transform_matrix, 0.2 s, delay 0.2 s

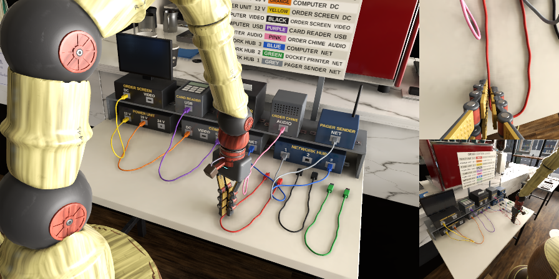R 499 49 22, 0 0 -100, 9 -100 0, 3. Base. Camera -83 -434 682, 62 60 -51, 71 -70 3
matrix: 0.996 0.087 -0.003 0.499 0.087 -0.996 -0.002 0.049 -0.003 0.001 -1.000 0.022; gripper: 0.003
base: 0.000 0.000 0.000

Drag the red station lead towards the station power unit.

matrix: 0.994 0.109 0.001 0.476 0.109 -0.994 -0.002 0.040 0.000 0.002 -1.000 0.088; gripper: 0.000
